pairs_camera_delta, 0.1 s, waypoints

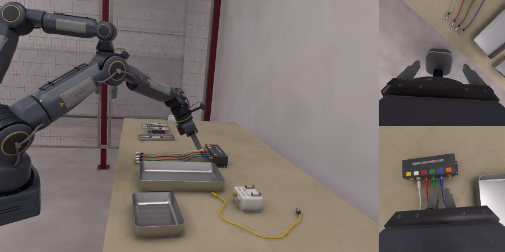R 36 80 1261, 42 85 33, 16 28 -94, 15. L -316 -124 1158, -8 97 22, 69 22 -69, 110. Camera 434, 8 -97 -23

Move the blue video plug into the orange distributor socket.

R: position x=+17 y=+26 z=+10 rotation rx=-0.1 ry=-0.7 rz=-0.1 | L: position x=+0 y=+0 z=+0
